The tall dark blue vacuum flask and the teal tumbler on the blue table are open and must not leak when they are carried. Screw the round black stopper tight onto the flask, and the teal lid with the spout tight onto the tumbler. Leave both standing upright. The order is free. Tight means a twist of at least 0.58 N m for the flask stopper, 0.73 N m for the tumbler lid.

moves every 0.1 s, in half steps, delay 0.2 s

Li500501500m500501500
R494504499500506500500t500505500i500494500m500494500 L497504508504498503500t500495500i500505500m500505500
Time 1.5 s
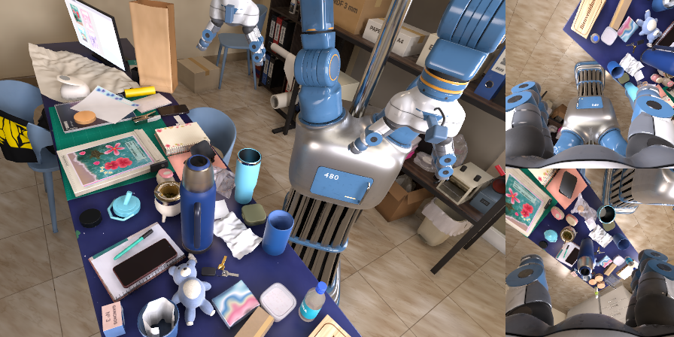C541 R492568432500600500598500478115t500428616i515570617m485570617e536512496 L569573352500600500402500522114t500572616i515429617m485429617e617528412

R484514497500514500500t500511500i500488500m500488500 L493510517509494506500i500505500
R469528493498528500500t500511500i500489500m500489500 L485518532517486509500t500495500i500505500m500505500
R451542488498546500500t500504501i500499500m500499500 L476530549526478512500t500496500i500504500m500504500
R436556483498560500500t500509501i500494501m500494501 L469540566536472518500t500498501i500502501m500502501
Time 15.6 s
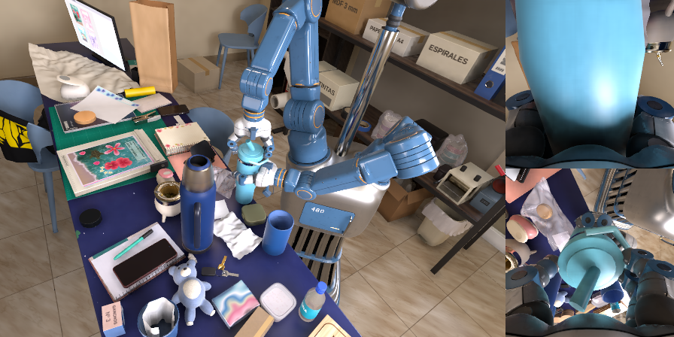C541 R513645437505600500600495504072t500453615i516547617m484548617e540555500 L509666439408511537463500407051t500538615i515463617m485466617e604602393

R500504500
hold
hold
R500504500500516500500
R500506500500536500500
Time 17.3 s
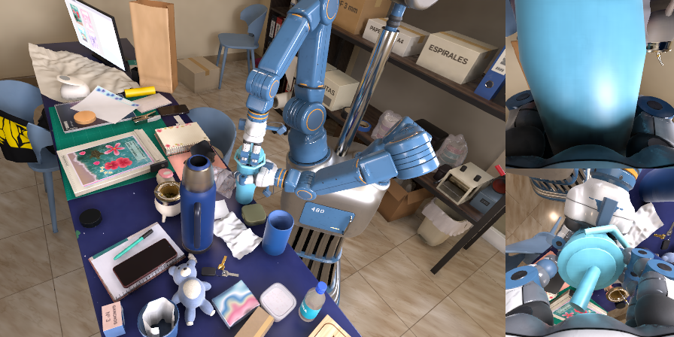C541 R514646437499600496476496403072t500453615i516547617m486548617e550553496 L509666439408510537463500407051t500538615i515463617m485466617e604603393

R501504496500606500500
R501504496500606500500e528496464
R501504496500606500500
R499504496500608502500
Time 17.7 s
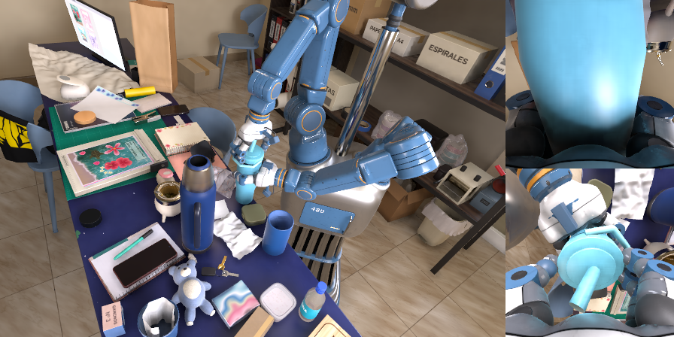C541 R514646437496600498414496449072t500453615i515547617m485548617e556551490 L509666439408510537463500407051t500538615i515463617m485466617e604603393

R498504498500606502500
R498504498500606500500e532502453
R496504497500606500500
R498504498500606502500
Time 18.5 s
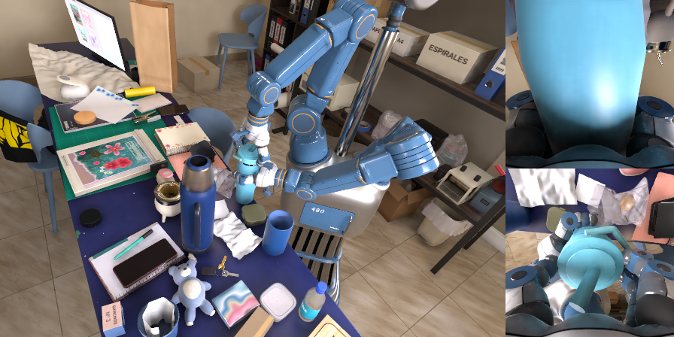C541 R513646436498600503449496586072t500453615i515547617m485548617e570552471 L509666439408510537463500407051t500538615i515463617m485466617e604603393

R498504500502562500500
R498504500502550500500m501480497
R496504499500538500500
R496504499500530500500
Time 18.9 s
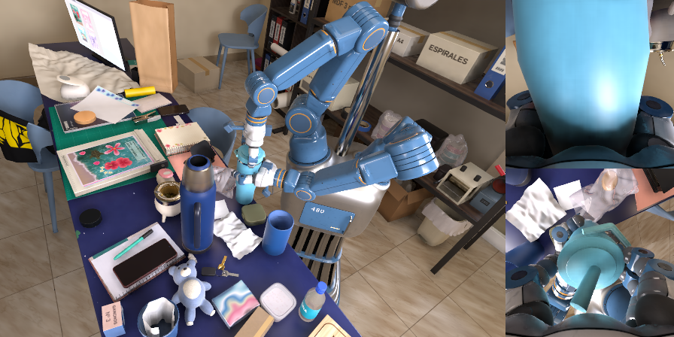C541 R513647436500600504497496600072t500453615i518547617m489549617e575554461 L509666439408510539461500408049t500538615i515465617m485467616e604603393

R496504501502522502500i489482497m497479497
R498504500
L504500499
hold
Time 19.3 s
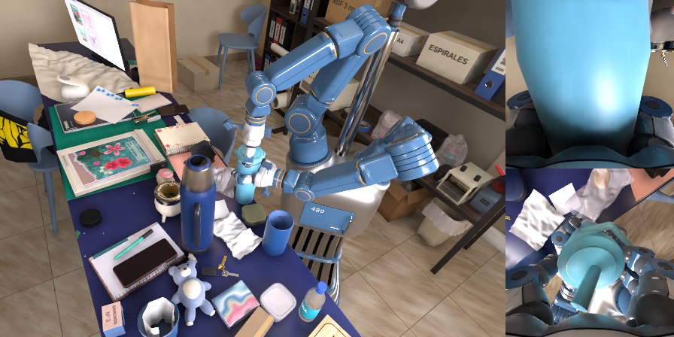C541 R513647436501600504511496599072t500453615i519547617m490549617e576556458 L508666439409510540460500408049t500538616i515465617m485467616e604603393

Ri488482497m496479497
R498502500500508500500t500512499i495488499m498487499 Lt500490498i500509498m500509498
R498502500500502500500t500502500i499498500m500498500 Lt500498500i500502500m500502500
R498500502502500500500t500499500i500501500m500501500 Lt500501500i500499500m500499500
R498500500502502500500t500499500i499501500m500501500 Lt500501500i500499500m500499500
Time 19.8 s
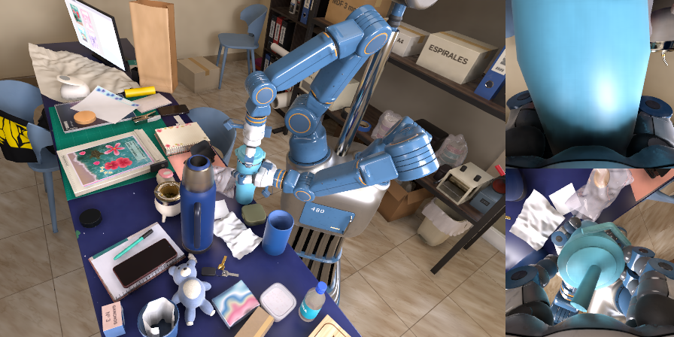C541 R513646436501600504511496599072t500453615i519547617m490549617e576556458 L509666439409510540460500408049t500538616i515465617m485467616e604603393

Rt500498500i499502500m501501500 Lt500501500i500498500m500499500
Rt500498500i499502500m501502500 Lt500501500i500498500m500498500
Rt500491500i498507500m499507500 Lt500506500i500493500m500491500
Rt500487500i497512500m497512500 Lt500513499i500485500m500483500
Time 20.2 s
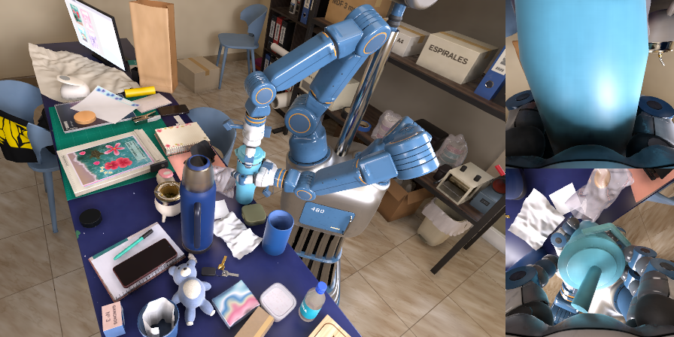C541 R513647436501600504509495599077t500451615i519549617m489552617e576555458 L509666439408510538462500407055t500541616i515462617m485464617e604603393

Rt500489500i497510500m496510500 Lt500521498i500482500m500476499
Rt500494500i498505500m497504500 Lt500519499i500481500m500480499
Rm498499500e491494519 Lt500517500i500484500m500482500
Re475486542 Lt500514500i500486500m500485500
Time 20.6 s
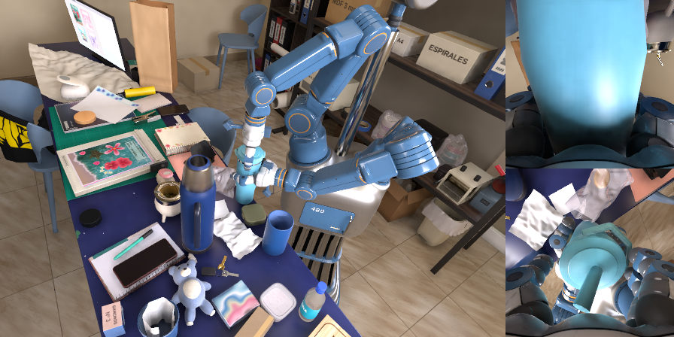C541 R513647436501600505510495599096t500441615i517558617m487561617e576556458 L509666439408511537463500407078t500552616i515451618m485451618e604602393

Re465482553 Lt500509500m500490500
R500500502e461484552 Li500494500
Ri499500500e461486552 Li500496500
Re459490550
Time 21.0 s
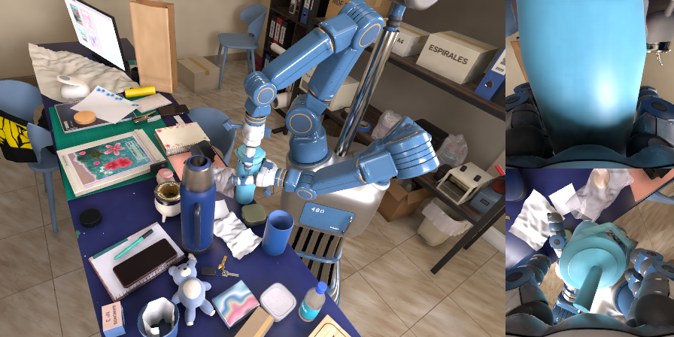C541 R513646436501600504510496599099t500439615i516559617m485561617e572553465 L509666439408511537463500407114t500571616i515433618m485430617e604602393

Re460492546
Re461496542 Li500501500
Re463498541
Re464500537
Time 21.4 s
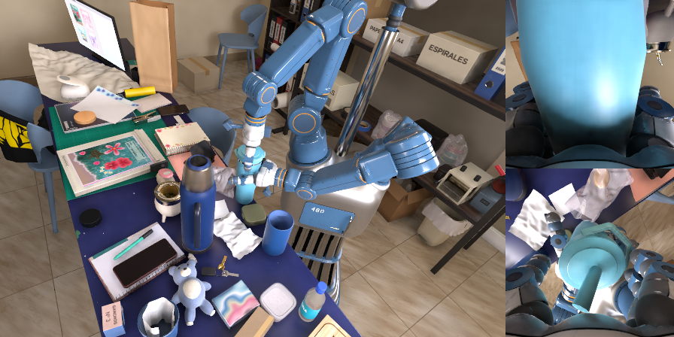C541 R513646436501600504510496599099t500439615i515559617m485561617e563551476 L509666439408511537463500407114t500572615i515428617m485429617e604602393

R500496500t500505500i500496500m500495500e470500532
R500482500t500511500i500490500m500490500e492500521
R498466500500498500500t500513500i500488500m500487500
R492452499500492500500t500505501i500497501m500496501
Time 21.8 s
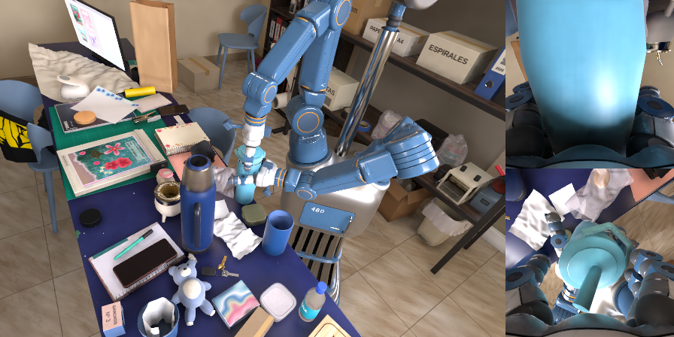C541 R513646436501600504510496599097t500439615i515559617m485560617e555551484 L509666439408511537463500407114t500572616i515430618m485429617e604602393

R481446495500482498500t500501500i500499500m500499500
R460452487503468496500t500503500i500496500m500496500
R438468482503450494500t500509500i500493500m500493500 L502498500
R419494476503434492500t500501500i500500499m500499500 L513496494
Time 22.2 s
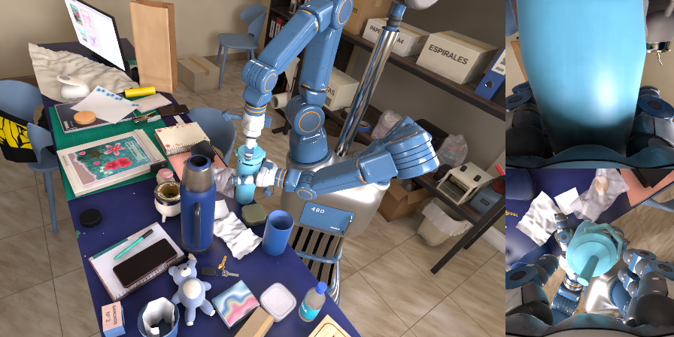C541 R511637436501600504504496600080t500448616i515551618m485551618e557551486 L509666439408511537463500407114t500572616i515430618m485429617e604602393

R407512473503424492500t500502500i500499500m500499500 L530492489
R402520468505418493500t500499500i500499500m500499500 L550482480
R400520467507416495500 L565470474
R400520469507416497500 L576456470
